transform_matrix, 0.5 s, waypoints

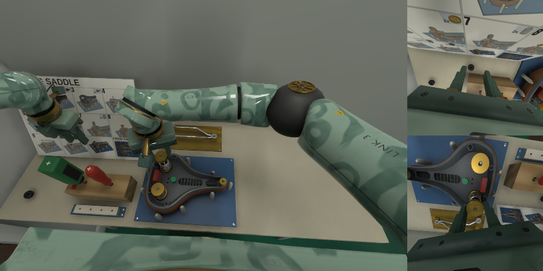R 360 149 142, 0 0 -100, -35 94 0, 38. L 403 430 135, 0 -1 -100, -9 -100 1, 39. Base. Camera 123 5 615, 56 4 -83, 6 -100 0
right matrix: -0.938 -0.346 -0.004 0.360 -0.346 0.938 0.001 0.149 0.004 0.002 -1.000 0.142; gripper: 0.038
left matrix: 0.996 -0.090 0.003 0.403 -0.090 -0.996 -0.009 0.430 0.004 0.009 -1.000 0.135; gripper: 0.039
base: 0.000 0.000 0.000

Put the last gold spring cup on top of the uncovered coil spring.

right matrix: -0.938 -0.345 -0.004 0.361 -0.345 0.938 0.002 0.149 0.003 0.004 -1.000 0.136; gripper: 0.030
left matrix: 0.996 -0.090 0.003 0.402 -0.090 -0.996 -0.009 0.430 0.004 0.009 -1.000 0.135
